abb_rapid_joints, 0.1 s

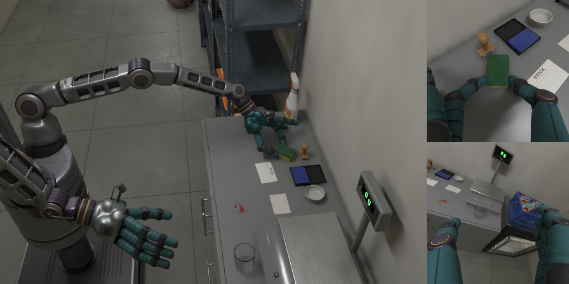R joints 40 -7 -3 143 -48 -35 74, 588 -519 325, 91 -14 -39, 5 -90 43, 202, tips 0 -119 232, 37 116 235, 0 116 235, -37 116 235. L joints -2 74 -21 42 48 37 14, 1111 104 31, 55 -41 -72, -63 -78 -4, 48, tips 0 40 233, 37 -164 207, 0 -37 236, -37 -164 207. Torso joints 76. Camera 709 -1276 1426, 5 72 -69, 99 -10 -4
T_ROB_R: MoveAbsJ [39.8,-6.9,-2.9,142.8,-47.6,-34.9,73.8], vmax, fine, tool0;
T_ROB_R: g_MoveTo 201.7;
T_ROB_R: Set_thumb [0.0,-119.0,232.1];
T_ROB_R: Set_index [36.8,116.4,234.7];
T_ROB_R: Set_middle [0.0,116.4,234.7];
T_ROB_R: Set_ring [-36.8,116.4,234.7];
T_ROB_L: MoveAbsJ [-2.3,74.1,-20.7,42.4,47.5,37.1,14.4], vmax, fine, tool0;
T_ROB_L: g_MoveTo 48.3;
T_ROB_L: Set_thumb [0.0,39.7,232.6];
T_ROB_L: Set_index [36.8,-164.4,206.5];
T_ROB_L: Set_middle [0.0,-36.9,235.9];
T_ROB_L: Set_ring [-36.8,-164.4,206.5];
Set_torso [76.4];

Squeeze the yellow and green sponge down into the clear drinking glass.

T_ROB_R: MoveAbsJ [39.8,-6.9,-3.0,142.8,-47.7,-34.9,73.9], vmax, fine, tool0;
T_ROB_L: MoveAbsJ [-2.9,72.7,-20.9,44.4,48.3,36.6,12.5], vmax, fine, tool0;
T_ROB_L: g_MoveTo 27.2;
T_ROB_L: Set_thumb [0.0,28.7,229.1];
T_ROB_L: Set_index [36.9,-161.4,209.0];
T_ROB_L: Set_middle [0.0,-19.9,229.9];
T_ROB_L: Set_ring [-36.9,-161.4,209.0];
